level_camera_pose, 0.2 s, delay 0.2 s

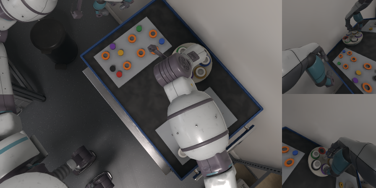R 173 908 271, 1 100 2, 82 -2 58, 47, tips 21 25 153, 34 92 155, 9 91 155. L -100 848 455, 1 100 0, -95 1 -32, 24, tips 24 -27 133, 25 -89 135, 8 -54 93. Base. Camera 1042, 0 99 17, 100 0 0
R543727318501600502582498558047t500500500i500500500m500500500 L475712364501600500405501468024t500500500i500500500m500500500 B500500500

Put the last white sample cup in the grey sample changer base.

R543729293500600501569500573047 L475712364501600501405501468023
